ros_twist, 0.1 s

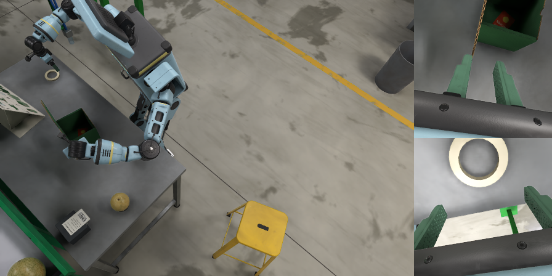R 383 -522 88, -16 -3 -99, 18 -98 0, 106. L 537 208 277, 0 -58 -82, -100 -5 3, 30. Base. Camera 527 1043 1647, -35 -31 -88, -78 62 9

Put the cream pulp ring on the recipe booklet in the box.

right_twist: {linear: {x: 0.012, y: 0.000, z: -0.010}, angular: {x: 0.00, y: 0.00, z: 0.00}}
right_gripper: {position: 0.106}
left_twist: {linear: {x: 0.000, y: 0.000, z: 0.000}, angular: {x: 0.00, y: 0.00, z: 0.00}}
left_gripper: {position: 0.030}
cmd_vel: {linear: {x: 0.000, y: 0.000}, angular: {z: 0.00}}
